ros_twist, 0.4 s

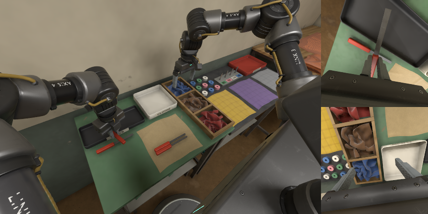R 553 -300 160, 0 0 -100, 0 100 0, 110. L 526 113 72, 1 0 -100, 25 -97 0, 15. Base. Camera 155 175 615, 52 -43 -74, -60 -80 5

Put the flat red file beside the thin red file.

right_twist: {linear: {x: 0.000, y: 0.000, z: 0.000}, angular: {x: 0.00, y: 0.00, z: 0.00}}
right_gripper: {position: 0.110}
left_twist: {linear: {x: -0.016, y: 0.016, z: -0.001}, angular: {x: 0.00, y: 0.03, z: -0.53}}
left_gripper: {position: 0.008}
cmd_vel: {linear: {x: 0.000, y: 0.000}, angular: {z: 0.000}}
